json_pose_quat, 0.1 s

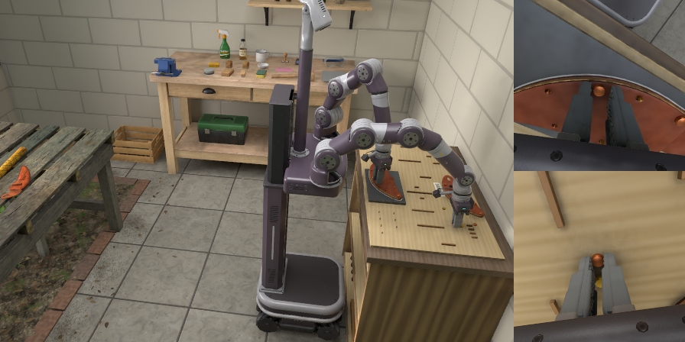R 592 -216 25, 11 0 -99, 0 100 0, 13. L 300 8 60, 2 1 -100, -34 94 0, 20. Base. Camera -7 -1654 1097, -12 84 -53, 99 15 1
{"right": {"position": [0.592, -0.216, 0.025], "rotation": [0.055, -0.001, 0.998, -0.002], "gripper": 0.013}, "left": {"position": [0.300, 0.008, 0.060], "rotation": [0.010, -0.172, 0.985, 0.001], "gripper": 0.020}, "base": [0.000, 0.000, 0.000]}

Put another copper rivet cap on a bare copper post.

{"right": {"position": [0.591, -0.216, 0.025], "rotation": [0.056, -0.001, 0.998, -0.002], "gripper": 0.000}, "left": {"position": [0.299, 0.007, 0.060], "rotation": [0.003, -0.172, 0.985, -0.001]}}
